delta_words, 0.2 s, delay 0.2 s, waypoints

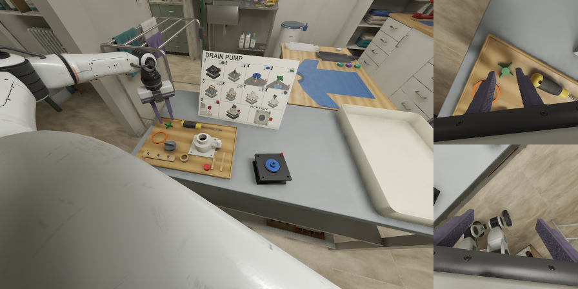R 404 260 -32, 0 100 0, 47 1 -88, 128. L -240 468 516, 0 100 0, 90 0 44, 42. Base. Head 32 52. Camera 526, 0 79 61, 100 0 0

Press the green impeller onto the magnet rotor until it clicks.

R up 1 tipaway 0 L down 30 B499500500
